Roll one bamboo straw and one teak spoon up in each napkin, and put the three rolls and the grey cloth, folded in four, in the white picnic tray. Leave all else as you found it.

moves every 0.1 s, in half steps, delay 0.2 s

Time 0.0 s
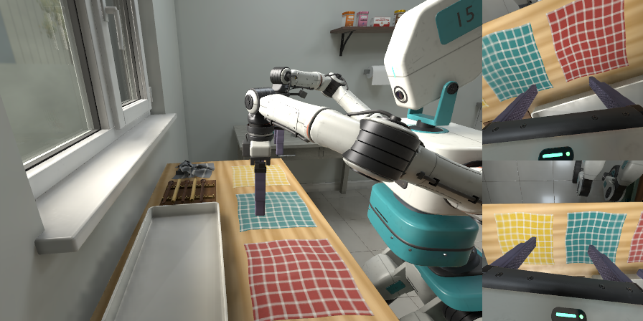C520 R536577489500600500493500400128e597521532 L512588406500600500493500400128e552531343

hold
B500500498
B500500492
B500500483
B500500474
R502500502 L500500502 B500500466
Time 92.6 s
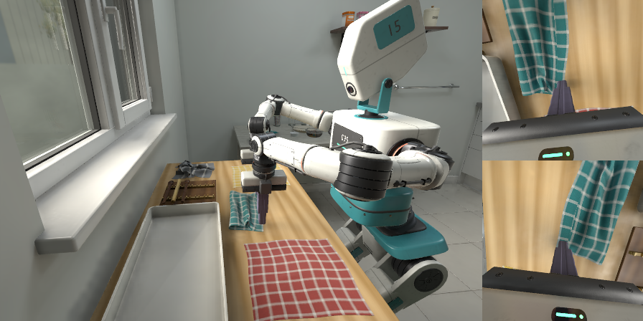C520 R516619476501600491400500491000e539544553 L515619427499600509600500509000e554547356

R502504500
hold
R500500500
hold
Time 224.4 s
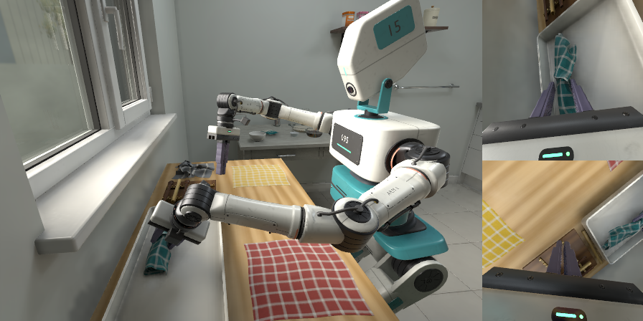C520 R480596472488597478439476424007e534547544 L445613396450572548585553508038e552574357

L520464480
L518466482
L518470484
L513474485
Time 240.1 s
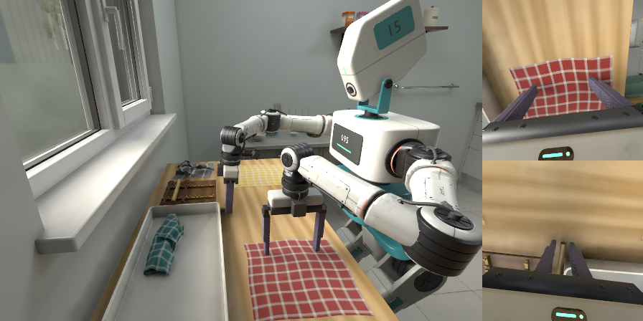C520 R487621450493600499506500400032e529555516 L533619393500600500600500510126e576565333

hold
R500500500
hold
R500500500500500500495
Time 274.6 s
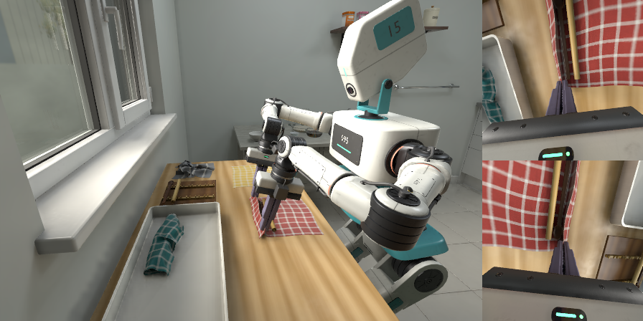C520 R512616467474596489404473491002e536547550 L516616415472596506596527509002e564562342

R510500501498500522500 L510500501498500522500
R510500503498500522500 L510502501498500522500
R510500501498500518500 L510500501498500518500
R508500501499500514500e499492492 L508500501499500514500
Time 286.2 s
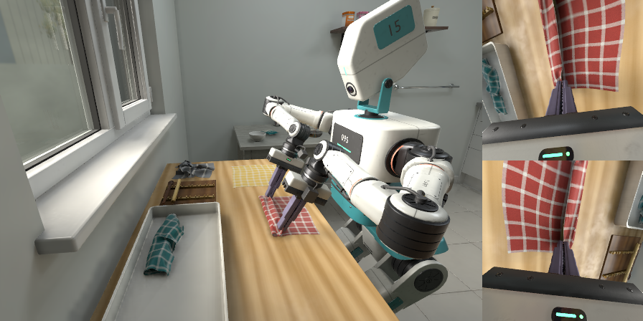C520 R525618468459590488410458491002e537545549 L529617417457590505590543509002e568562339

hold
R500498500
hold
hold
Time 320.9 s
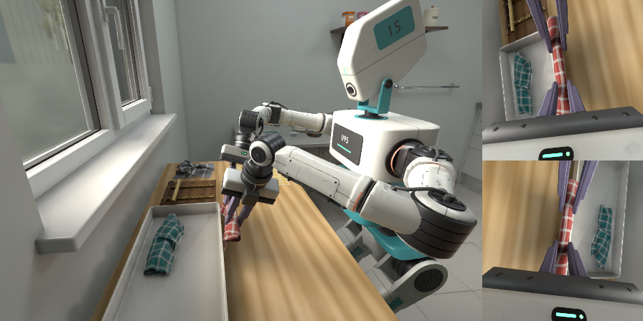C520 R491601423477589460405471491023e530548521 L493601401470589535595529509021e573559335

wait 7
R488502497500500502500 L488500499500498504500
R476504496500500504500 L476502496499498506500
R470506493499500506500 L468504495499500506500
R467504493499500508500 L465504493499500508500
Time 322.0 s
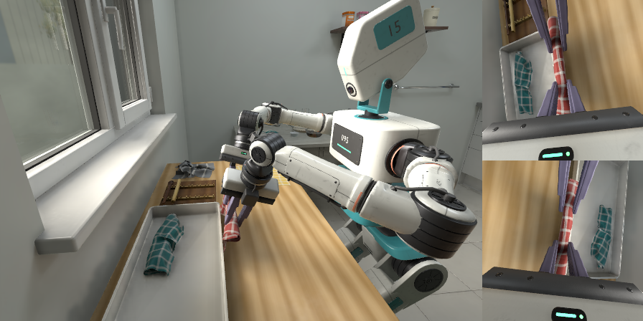C520 R490601423476589460405470491023e530548521 L492601400469588535595530509021e573559335

R463504493499500508500 L463504493499498508500
R461506492499500508500 L460506494499498508500
R462508495499500508500 L460506494499500508500
R464506495499500508500 L464506495499500508500
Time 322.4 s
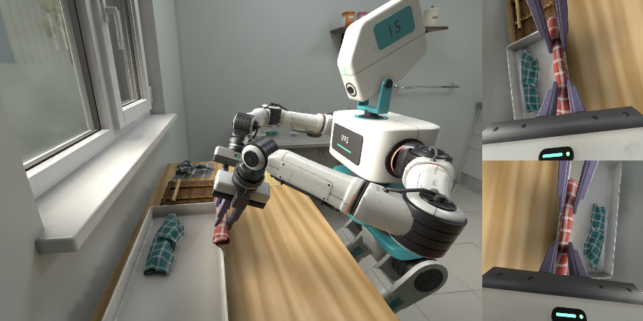C520 R483602422472587460407466491023e530550518 L485602399465587534593534509021e571560337

R466508497499500508500 L466508497499498508500
R468510497499500508500 L466508497499498508500
R468510497499500506500 L468510497499500508500
R470512497499500506500 L470510497499500508500
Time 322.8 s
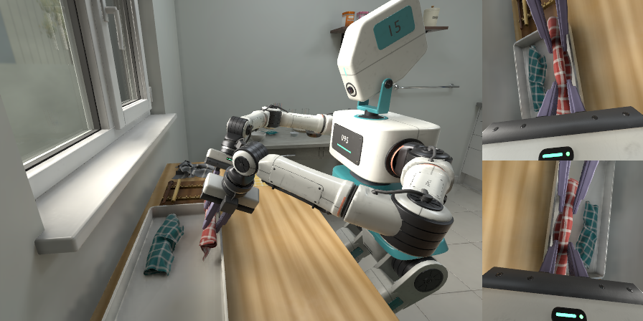C520 R476603421468585459408461491023e530551516 L478604398461585534592539509021e568561339

R474512496499500506500 L474512498499500506500
R476514498499500506500 L476514498499500506500
R478514498499500506500 L478514498499500506500
R480516498499500506500 L480516498501498506500
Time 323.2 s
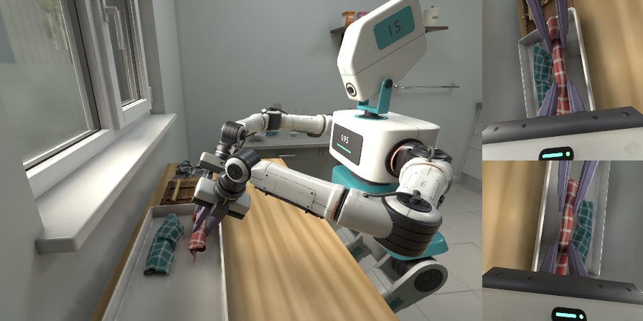C520 R468606420463583459411456491023e530554514 L470606397456583533589544508021e566563341

R482518498499500506500 L482518498501498506500
R484520499499500506500 L482518498499500506500
R484518499 L484518499499500506500
R484516499500500502500 L484516499
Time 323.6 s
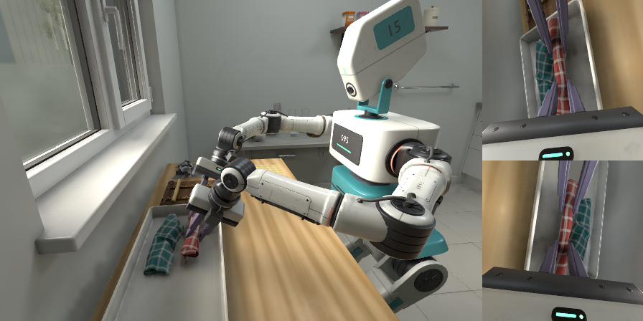C520 R464610420460581458413452491023e529556512 L466610397452581533587548509021e565565341

R484516497500500504500 L484514497500500504500
R484516499 L484514499
R486514501 L484514499
R486512499502500502500 L486512499500500502500
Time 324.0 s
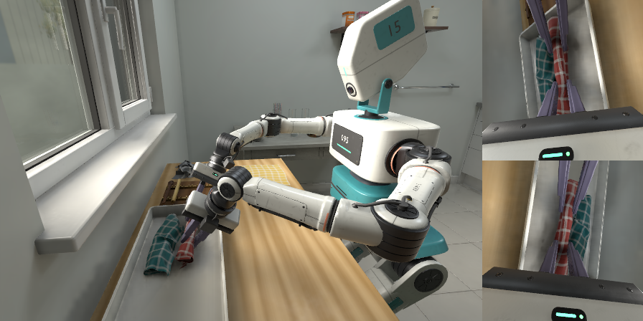C520 R460614419457580458414450492023e529559511 L462614396450580533586550508021e564567342

R488510499 L488508499
R490508499 L490506499
L494504499500500502500
L498500500
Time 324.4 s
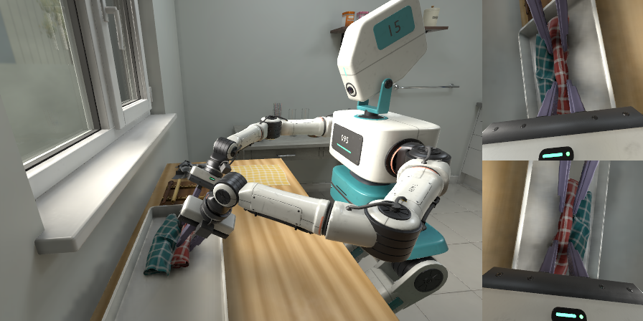C520 R457616419456580459415449491023e530561509 L459617396449579533585551508021e562568344

hold
hold
hold
hold
hold
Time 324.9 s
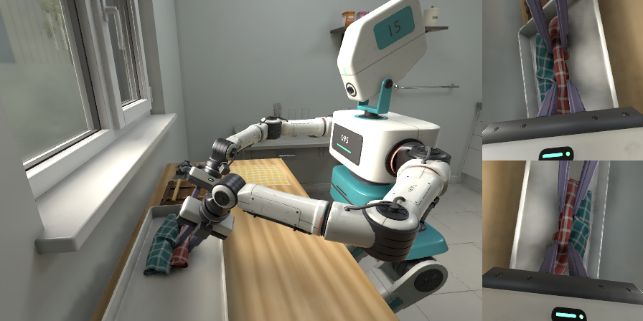C520 R456617419456580459415448491023e530561508 L458617396449579533585552508021e562569344

hold
R500496500500500500515 L500494502500500500517e496490502
R500494500 L500492502
R500494500
L500498500
hold
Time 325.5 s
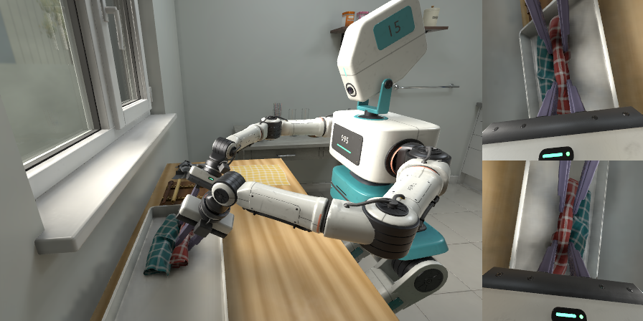C520 R456616419456580459415448491036e530561508 L458616397449579533585552508025e562567344

hold
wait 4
L500502498
hold
hold
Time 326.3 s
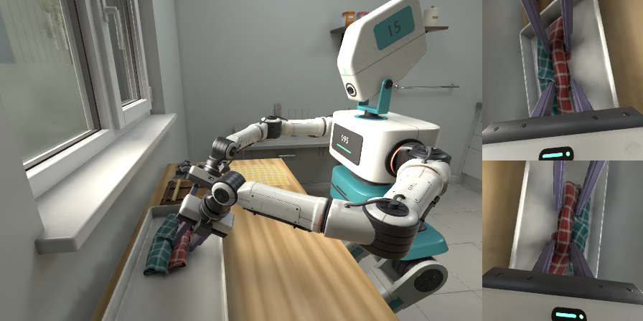C520 R456616419456580459415448491038e530560508 L458616396449579533585552508038e562567344

hold
R502494502 L502494498
R506488505 L506488497
R507480507 L509480495
R509478509 L511478495
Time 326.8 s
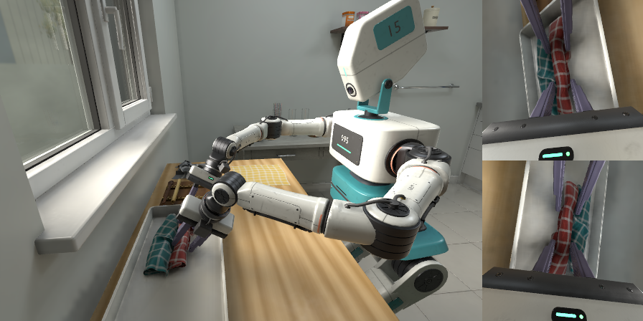C520 R457615419456580459415448491038e530560508 L458616396449579533585552508038e562567344

R509476509 L511476493
R509476509 L513474491
R513470511 L515470491
R515464515 L517466490
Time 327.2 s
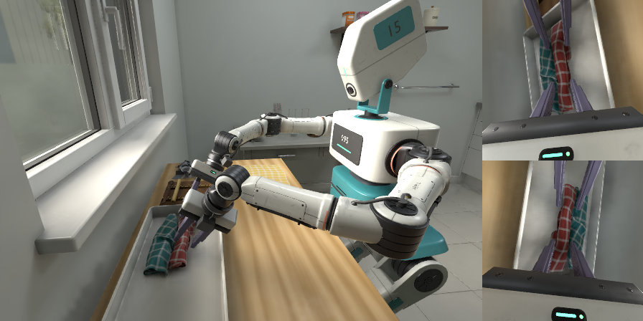C520 R458611421456580459415448491038e529557512 L461611395448579533585552508038e564565342

R517462516 L519462488
R517462516e504470524 L519462488
R515468513 L517466490
R511474511 L515474493
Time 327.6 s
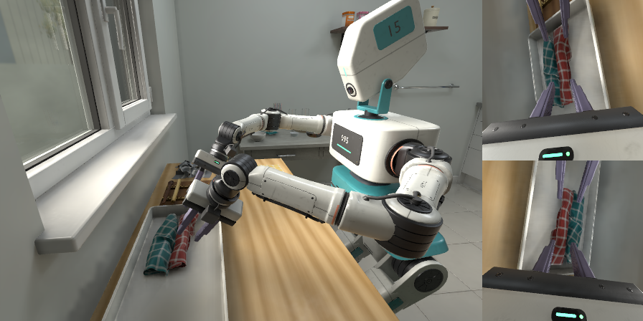C520 R461603424456579458415448491038e529553517 L464604392448579533585552508038e567563340

R508486505 L507486495
hold
hold
hold
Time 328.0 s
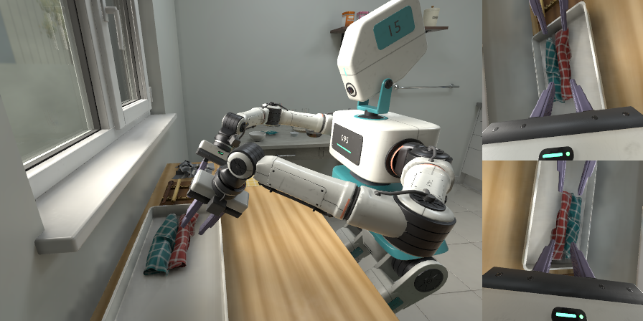C520 R464597426456580458415448491038e530549520 L467598390449579533585552508038e569561338

R511500513502502498505 L510498497500498498500
R522498528503502494512 L523498490499498494500
R527494537505502492500 L531496487497498492500
R530496541505502490508 L536496485497498490500
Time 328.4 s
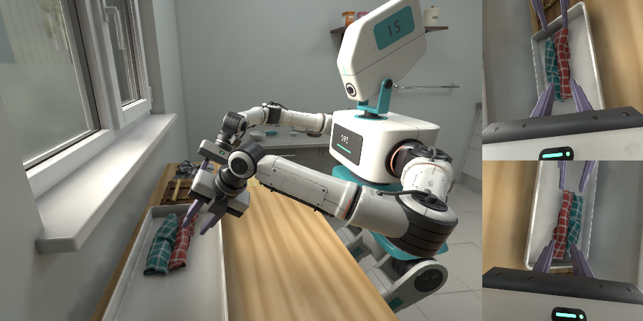C520 R466597428457581460414449492039e530548521 L469597390449580532586551509038e569561338

R536496545507502491500 L540498482497498490500
R538496550507502489508 L542496484497498488500
R539496552507504489500 L542496484495498487500
R539498554507504489508 L540498484495498487500
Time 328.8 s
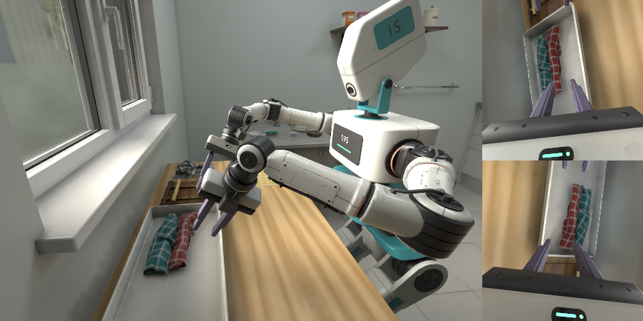C520 R473596438461585464411455491065e531546529 L477597386455584529589545509038e573559335

R541498556509502489500 L538498485495498487500
R541502558509502489509 L535500487495498487497
R544504564509502487500 L535504491495498487500
R548506571509502487511 L533506491495498487500
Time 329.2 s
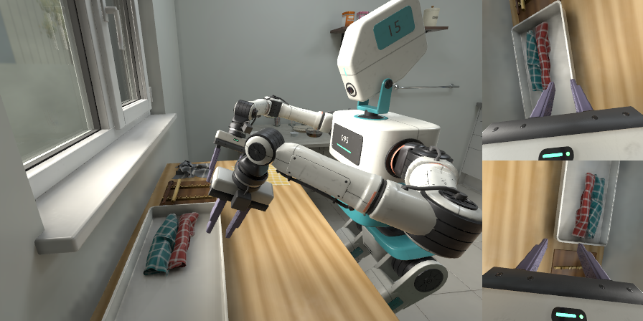C520 R482596450468590469407463491081e533544538 L486596383462589526593537509038e576558334

R549510577511504487500 L533506491495498486500
R553514581513504485511 L535510491493498485500
R554518585514502483500 L535514491493498485500
R554520587513502485509e529500555 L535514491494498483500e502490500
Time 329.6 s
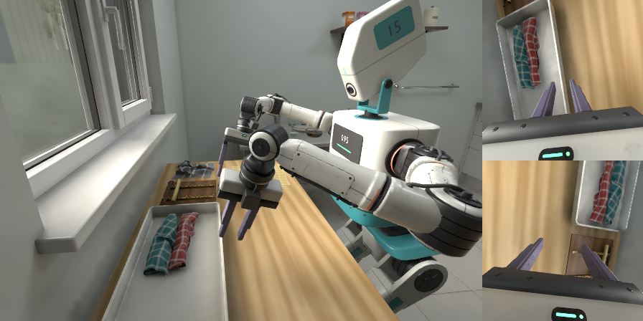C520 R493598466476594477404473491102e537543549 L493597381471593522596527510035e577557333

R554522587513502485500e531500553 L535514491494498483500
R554522585511502485508 L533514491493500485497
R549524581511502485500 L531518493493500485497
R543524576511500487504 L531516495493500485497
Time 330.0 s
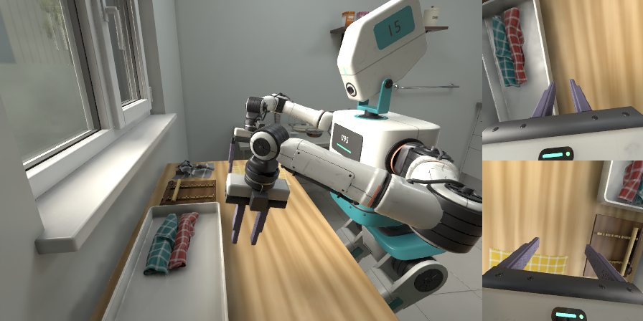C520 R505602485486598486402484490121e544543561 L501600379482597517598517510035e577555333

R538524566511500489500 L529516495493500485500
R535524557509502491500 L525514494495500487500
R526524547509500493500 L521512494495498489500
R519524538507500495500 L518510496495498491500
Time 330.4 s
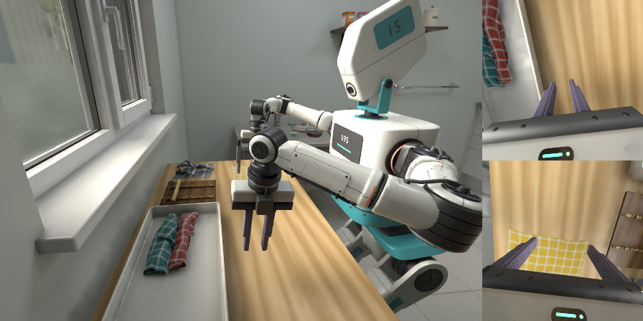C520 R513606500493600493401493490125e551546572 L507603377491599512599508509032e576555334

R513526529505500494500 L514508497497500494500
R512528527504500496500 L508504499498502496500
R510528523504500498500 L504502498
R510528521504500498500
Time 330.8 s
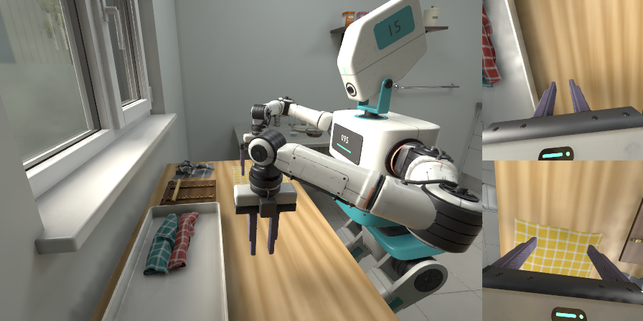C520 R518613509498600498401498490125e555549576 L511606376498600509600501510032e576555334

R506522517502500498500
R505516511e506498503
R503510506500500498500e502498500
hold
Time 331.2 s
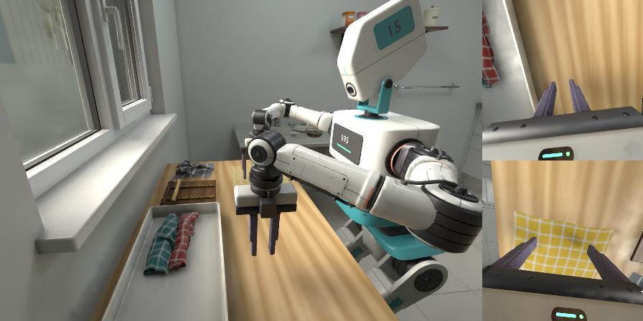C520 R520618513499600500400499490125e557552579 L512606376499600509600501509032e576555334

hold
hold
R500504500
R500508500
R500510500
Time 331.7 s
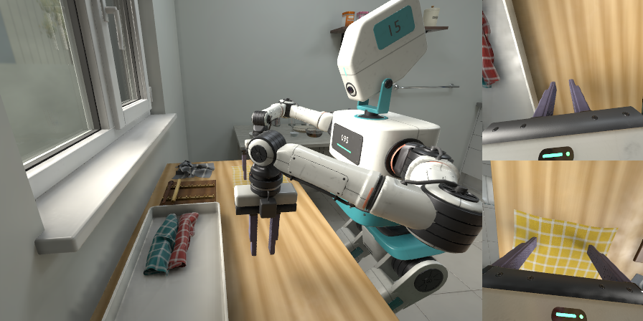C520 R520619514500600500400500490125e557552579 L512606376499600509600501509032e576555334

R500508500
R500508500
R500508500
R500506500
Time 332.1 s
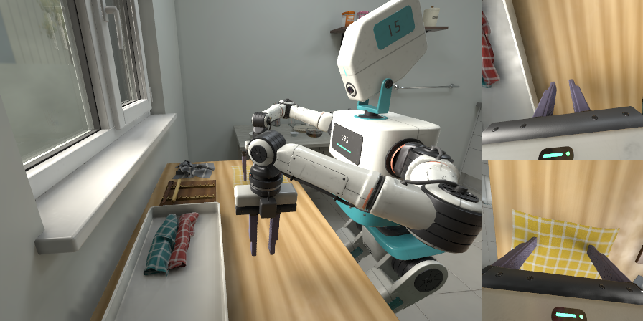C520 R520621514500600500400500490125e557553579 L512606376499600509600501509032e576555334

R500504500
hold
R500504498
R501504490
R502504482
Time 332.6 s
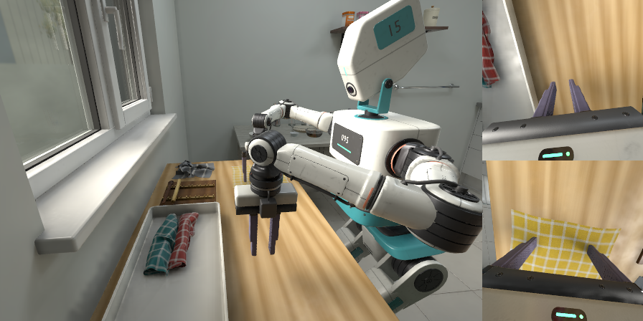C520 R520622514500600500400500490125e557553579 L512606376499600509600501509032e576555334

R503504470
R505504462
R507504450
R507504442
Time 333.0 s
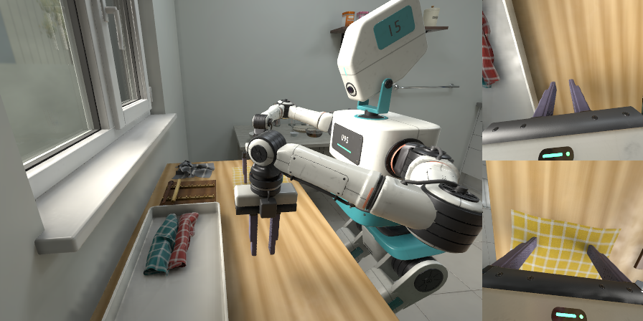C520 R521622509500600500400500490125e555553577 L512606376499600509600501509032e576555334

R508504440e464490456
R508504438e464488453
R508504438500498500500
R508504438
